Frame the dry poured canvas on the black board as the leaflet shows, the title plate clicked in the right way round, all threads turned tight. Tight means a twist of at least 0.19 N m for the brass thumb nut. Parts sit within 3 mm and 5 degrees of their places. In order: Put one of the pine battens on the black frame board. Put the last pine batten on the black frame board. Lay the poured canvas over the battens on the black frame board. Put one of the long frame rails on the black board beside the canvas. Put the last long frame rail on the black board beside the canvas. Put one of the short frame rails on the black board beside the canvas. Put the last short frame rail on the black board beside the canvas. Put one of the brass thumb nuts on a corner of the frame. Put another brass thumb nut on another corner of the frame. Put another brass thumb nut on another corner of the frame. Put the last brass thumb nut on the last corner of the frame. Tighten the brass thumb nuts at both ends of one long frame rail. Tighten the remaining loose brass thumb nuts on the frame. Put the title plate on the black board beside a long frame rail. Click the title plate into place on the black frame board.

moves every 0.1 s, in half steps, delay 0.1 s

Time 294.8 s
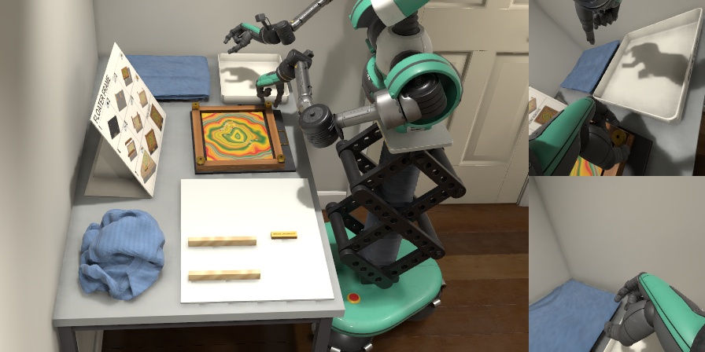C539 R489785780426566490470481593023t515521624i515573626m506544574r490540566l479539560e595728809 L525810733500600496584498446022t515478624i515428625m506456569r490459561l479461556e556764636

Lr500500502
Lr500500502l500500502
Lm500500501
Lr500500502l501500502
Lr500501501
Lr500501501
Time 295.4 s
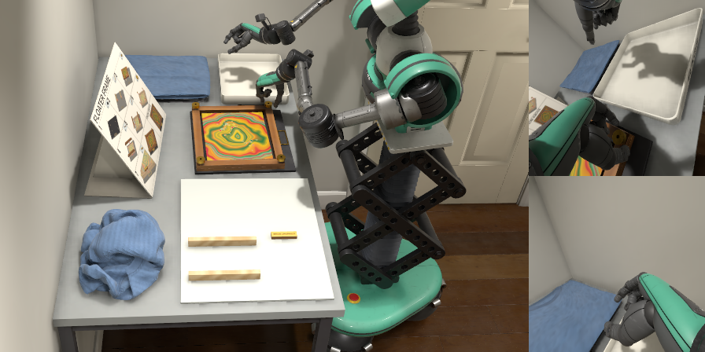C539 R489785780426566490470481593023t515521624i515573626m506544574r490540566l479539560e595728809 L525810733500600496584498446022t515479624i515427625m506457574r490459564l478461559e556764636

Lr500501501
hold
L502490500
L502474500
L500462500e490478497
L500458500e481464497
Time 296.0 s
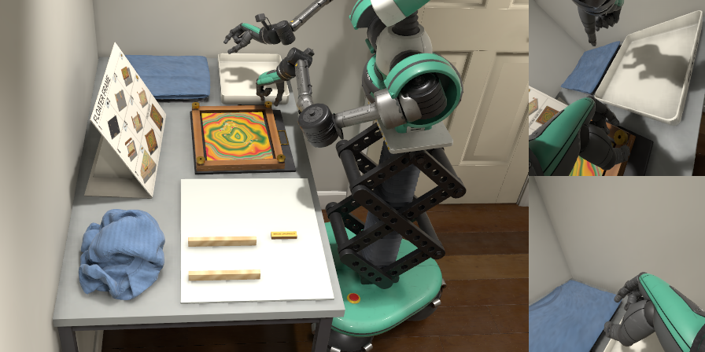C539 R489785780426566490470481593023t515521624i515573626m506544574r490540566l479539560e595728809 L525808733500600497584498446022t515479624i515427625m506457574r490460566l479461560e556764636

L500468498e483468496
Le493484497
L500496500
hold
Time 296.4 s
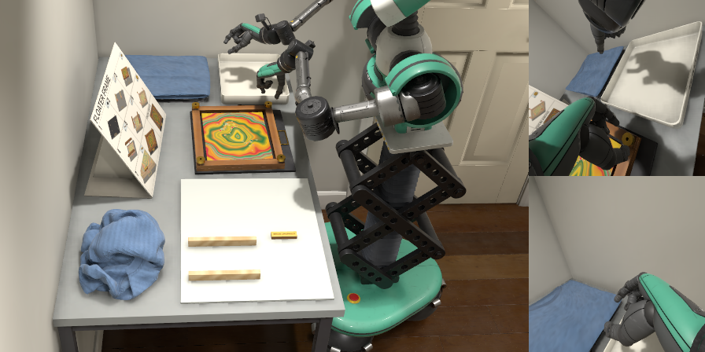C539 R489784780426566490470481593023t515521624i515573626m506544574r490540566l479539560e595728809 L525801733500600497584498446022t515479624i515427625m506457574r490460566l479461560e553758636

hold
Rt500499500i500502500m500500501
Rt500491501i501511501m499500513
Rt500479501i502521501m498516537
Rt500472500i505523500m498541547
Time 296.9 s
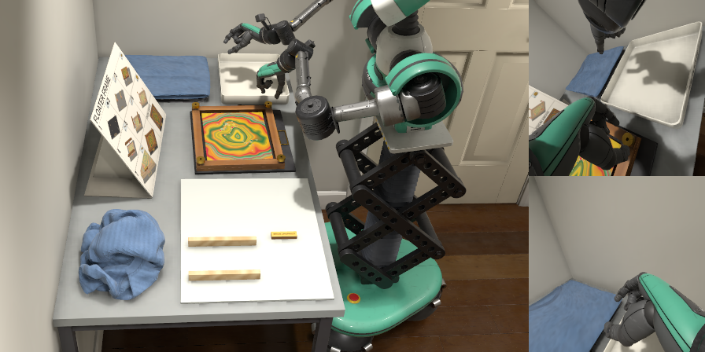C539 R489785780426566490470481593026t515519625i515577626m506543578r490540566l479539560e595728809 L525801733500600496584498446022t515479624i515427625m506457574r490460566l479461560e553758636

Rt500476498i507520498m499555534
Ri506512498m502547514
Rm502526502
hold
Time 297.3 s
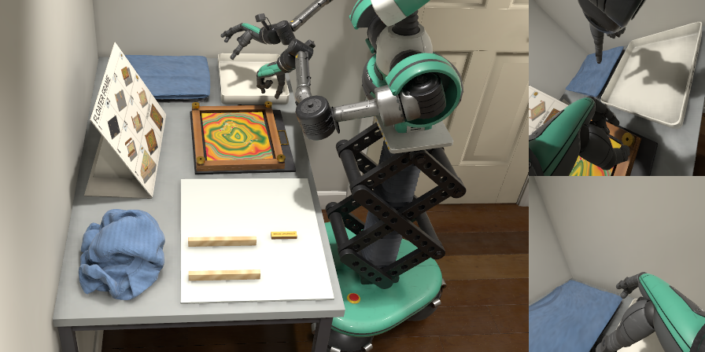C539 R489785780426566490470481593096t515489623i522604625m505596626r490540566l479539560e595728809 L525801733500600496584498446022t515479624i515427625m506457574r490460566l479461560e553758636

hold
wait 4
Lt500501500i500499501
Lt500507501i501491502m499499509
Lt500518502i502484502m498490530
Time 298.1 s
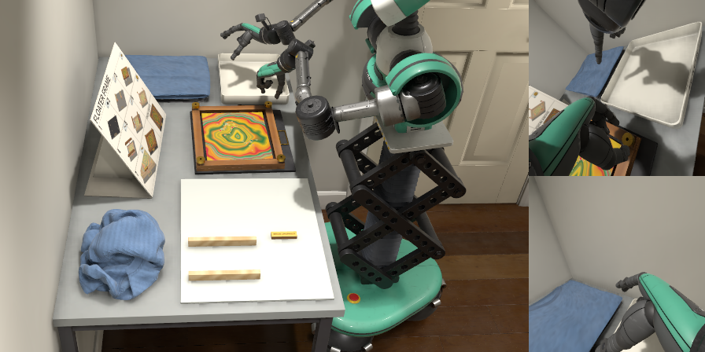C539 R489784780426566490470481593096t515488623i523604625m506606626r490540566l479539560e595728809 L525801733500600496584498446023t515479624i515427625m506457574r490460566l479461560e553758636

Lt500527499i505474499m498462546
Lt500525497i506477497m500448539
Lt500516497i506485497m502451519
Lm502471503
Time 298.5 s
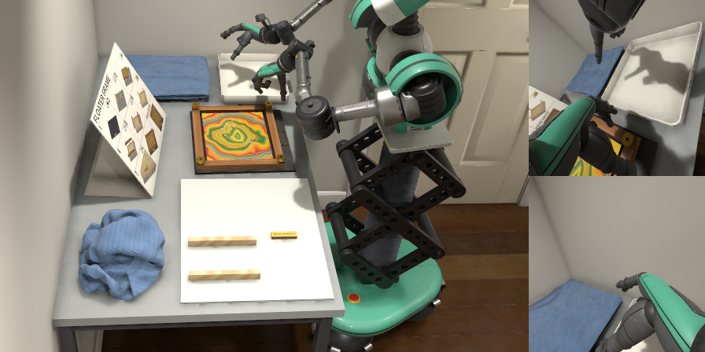C539 R489785780426566490470481593096t515488623i523604625m506606626r490540566l479539560e595728809 L525801733500600496584498446087t515508624i521398625m505414625r490460566l479461560e553758636

Lm501487500
Lm500495499
hold
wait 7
R495502491500492488500t500507501i500499500m500499499 L487498478505488507500t500494501i500505501m500503500
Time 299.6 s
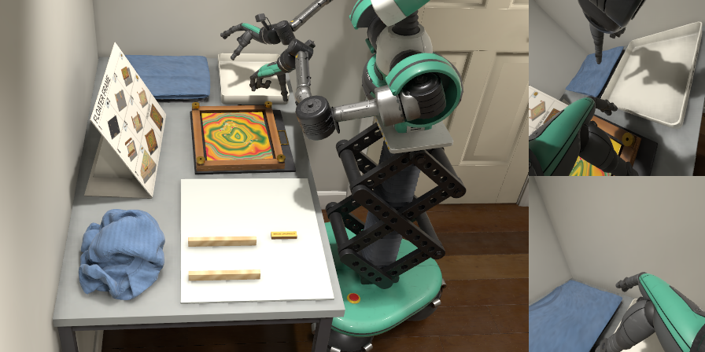C539 R489785780426566490470481593096t515488623i523604625m506606626r490540566l479539560e595728809 L525801733500600496584498446096t515512623i524394624m506394625r490460566l479461560e553758636

R489504481503480477500t500512502i500493501m500493500 L473496453510478515500t500488501i500511501m500508500
R486504476504474475500t500516501i500490500m500488500 L470494444513472518500t500485501i500515501m500513500
R484504476507474477500t500513500m500488500 L470494446515472518500t500487500i500512500m500513500
R487504478507474477500t500511500i501497498m501488500 L470496448514472516500t500487500i500512500m500513500
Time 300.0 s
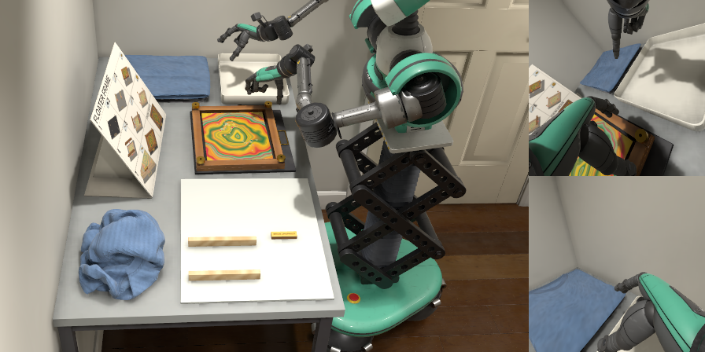C539 R487786777437576483457484589083t515499625i523595627m506599625r490540566l479539560e595728809 L520801725491600502590509458082t515501624i524406625m506402625r490460566l479461560e553760628

R487504478507474479500t500511500i501494499m501488500 L470496450514470516500t500487500i500512500m500512500
R487504478507472481500t500514500i500489500m500488500 L471494452516470514500t500486500i500512500m500512500e509510462
R486504476509472480500i500488500m500488500 L471496452516470512500t500490500i500511500m500512500e509510464
R487506478511472480500t500503500i500488500m500489500 L470498450516470512500t500497500i500505500m500506500e511514468
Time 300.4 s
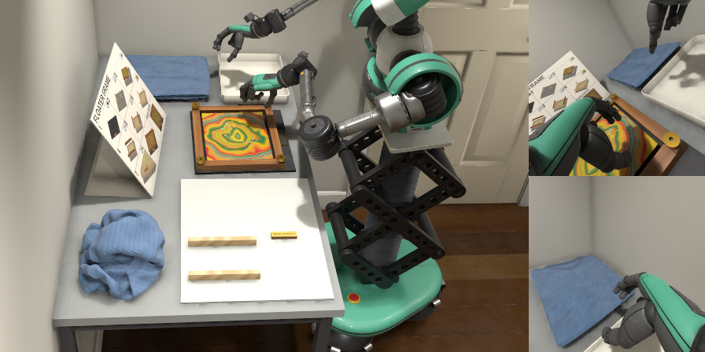C539 R485787771454586476437488577055t515515625i524586626m507583625r490540566l479539560e592729809 L514799715478597511595524480050t515485624i524421625m506418625r490460566l479461560e555763619

R486506476512470482500t500502500i500494500m500495500 L470498450516470510500t500498500i500503500m500504500e514516470
R487506478512470484500t500502500i500495500m500496500 L470498450517470508500t500500499m501500500l500500499e514514474
R487506478512470486500t500501500i500499500 L470498450517468506500t500495499i500504499m500503499r500500498l500500498e513514476
R486506476512470488500t501506499i500496499m500495499r500500498l500500498 L468498450516468502500t500501500i500501500m500500501r499500500l500500499e511514480
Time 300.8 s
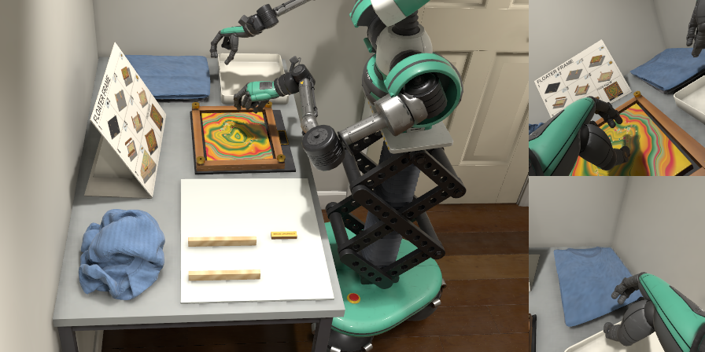C539 R483789767470592476423491563041t515519625i524576626m506574625r490540566l479539560e588732808 L508799705469594516595531502039t515480624i524427625m506425625r490460566l479461560e558766612

R486506476513468490500t500501500i500498500m500499500r499500500l499500500 L468500448516468498500t500497500i500502500m500502500r499500500e512512484
R486506476511468490500m500501500l500500501 L466500448514468496500t500501501i500499501m500501501r500500501l500500501e510508488
R489506477511468490500r500500501l500500501 L468502448513468494500t500498500i500501500m500502500e509506491
R488508475511468492500 L468502450511468490500t500501500i500499500e505504495
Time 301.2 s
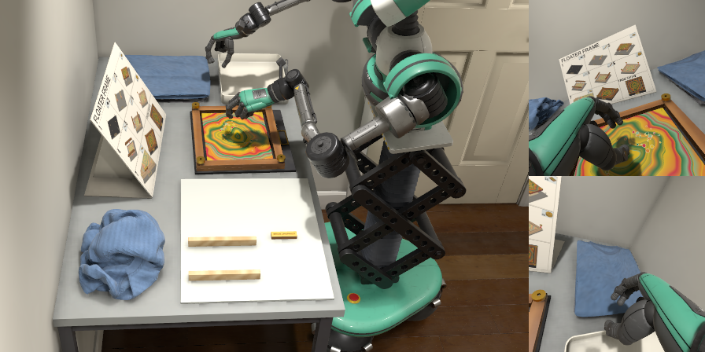C539 R480791761485597479408495539035t515522624i524573625m506571625r490540566l478539559e583735806 L500798693464591520590529532035t515478624i524429625m506427625r490460566l479461559e561768608

R488506475511468494500 L466502448508466489500e500504500
R488506475512466496500e478502491 L466504450508468485500e499502504
R488508475512466496500 L469506452506468483500e495498509
R488504475510466499500 L469504452501470482500
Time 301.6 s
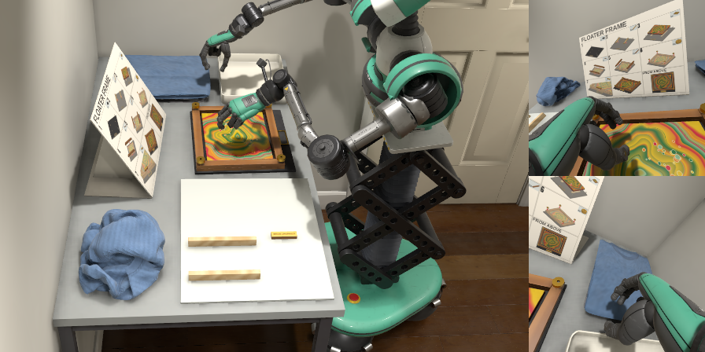C539 R478793756495599485401497515036t515522625i524573626m506572625r490540566l478539560e578737804 L493799681467593518581518555036t515479624i524428625m506428625r490460566l479461560e561769608

R490510475508466499500 L469506452499470482500
R490508475508466499500 L467506452499470480500
R490506475508466499500 L467506454497470480500
R488506475506466499500 L467506452495470480500
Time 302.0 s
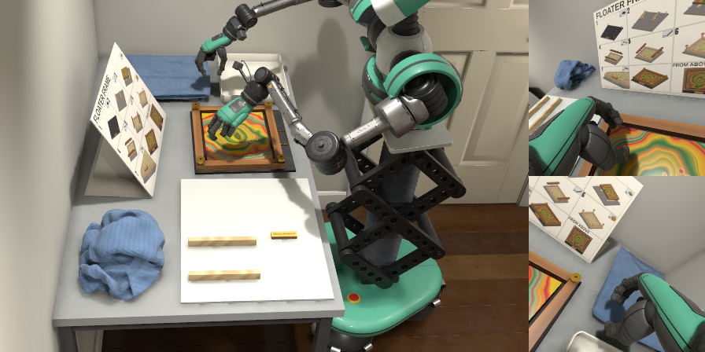C539 R476794751499600492401498489036t515522625i524573626m506572625r490540566l478539560e573738802 L486801671477596513568507573036t515479624i524428625m506428625r490460566l479461560e559768611

R488508475504464501500 L467506452495472480500
R490508475504464501500 L467508452493472479500
R490506475504466501500 L466510450491472479500
R488506475504466501500 L469512456491476483500
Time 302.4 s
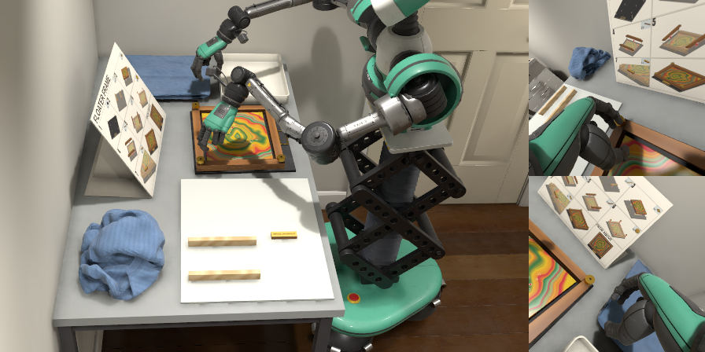C539 R474796745501600496407499463036t515522625i524573626m506572625r490540566l478539560e569740799 L479803660490599505551500586036t515479624i524428625m506428625r490460566l479461560e556764618

R488508473502464502500 L474514463492482489500
R490508473502464502500 L485508478495490495500
R490508473502464502500
R490508473502464502500
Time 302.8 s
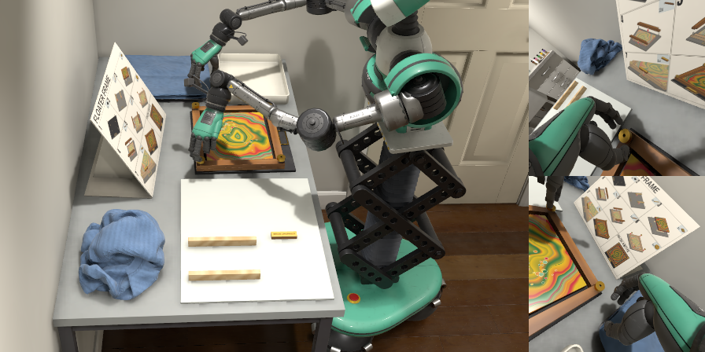C539 R471798740501600498418500442036t515522625i524573626m506572625r490540566l478539560e563743795 L474805652499600500539501592036t515479624i524428625m506428625r490460566l479461560e553759625

R490510473500464500500
R490510471500466500500e467506470
R488510471500466502500
R486508472500464502500
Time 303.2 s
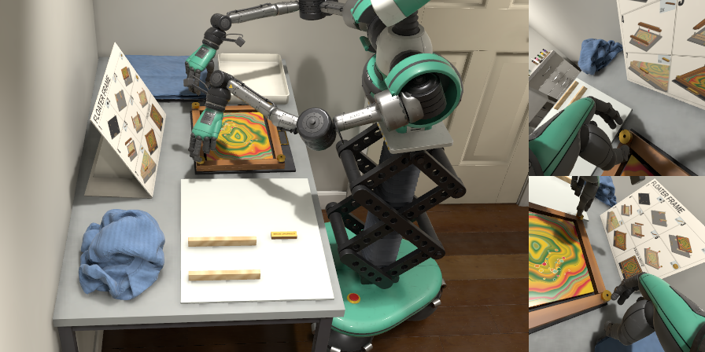C539 R469800733501600499439500421036t515522625i524573626m506572625r490540566l478539560e557745789 L474805652499600499538501592036t515479624i524428625m506428625r490460566l479461560e553759625

R488512471500464500500
R487514469500468500500
R488514471502472500500
R493510483502482500500
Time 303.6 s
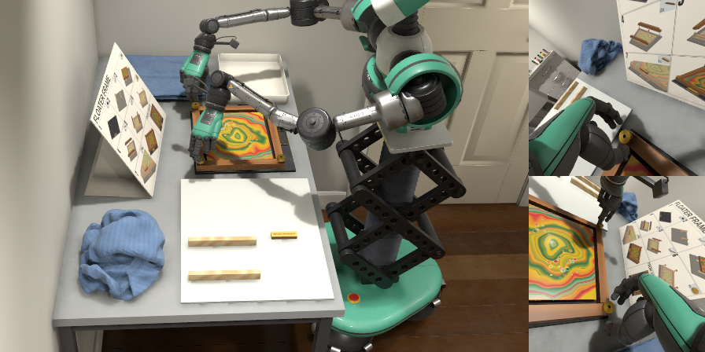C539 R466802728501600499459499409036t515522625i524573626m506572625r490540566l478539560e550748780 L474805652499600499538501592036t515479624i524428625m506428625r490460566l479461560e553759625

hold
hold
hold
hold
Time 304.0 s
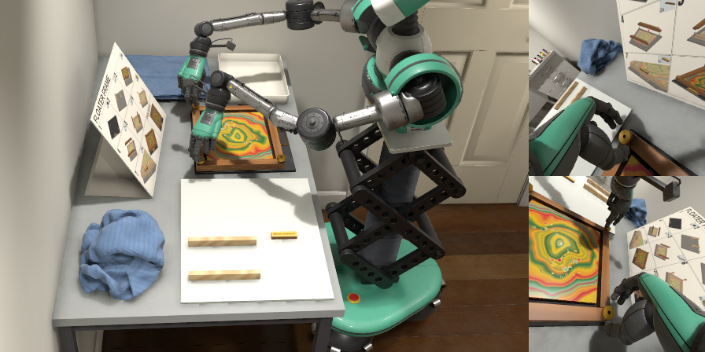C539 R465804725501600500470500405036t515522625i524573626m506572625r490540566l478539560e547749776 L474805652499600499538501592036t515479624i524428625m506428625r490460566l479461560e553759625

R500504498 L500506500
R499510496498500502500 L500510500500498498500
R500514498 L500514500
R500516500500500500500 L500514500
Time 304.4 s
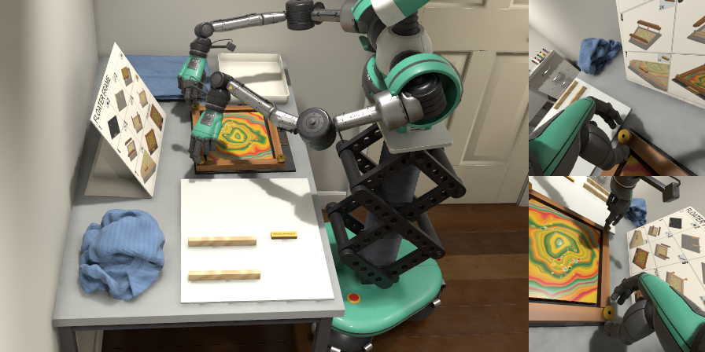C539 R465805724500600499469500405036t515522625i524573626m506572625r490540566l478539560e547749776 L474806651500600499538501593036t515479624i524428625m506428625r490460566l479461560e553759625

R500518500 L500518500
R500516500 L500518500
R500510500
hold
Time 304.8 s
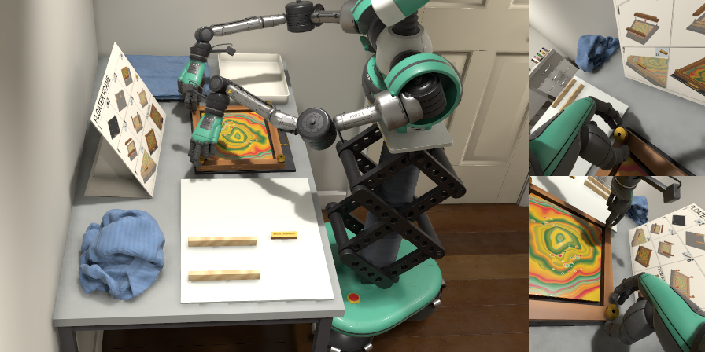C539 R465809725500600499469500405036t515522625i524573626m506572625r490540566l478539560e547751775 L474810652500600499538501593036t515479624i524428625m506428625r490460566l479461560e553760626

hold
hold
R502498500t500506500i500494500m500495500 L500500498t500496500i500505500m500505500
R502498500500498500500
Ri500494500m500495500 L500500498500498500500t500496500i500505500m500505500
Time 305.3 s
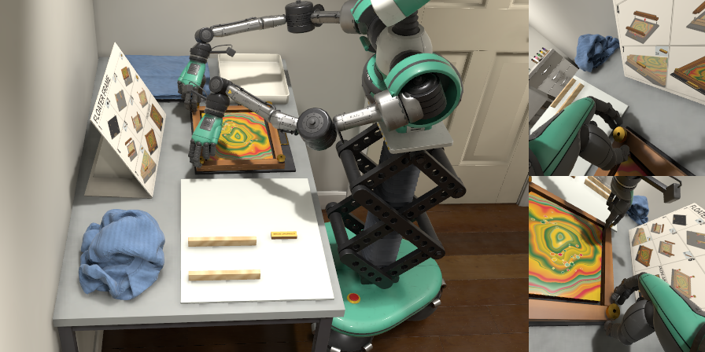C539 R465809725500600499469500405034t515523625i524571626m506571625r490540566l478539560e547751775 L474810652500600499538501593034t515478624i524429625m506429625r490460566l479461560e553760626

Rt500505500i500494500m500495500 Lt500497500i500505500m500505500
R500498498500504500500t500504500i500494500m500495500 L500498500500502500500t500497500i500505500m500505500
R500498498500512500500t500500499i500494500m500495500 L500498500500512500500t500497500i500505500m500505500
R500500500500542500500i500499500m500495500 L500498500500542500500t500497501i500506500m500500499e510508444
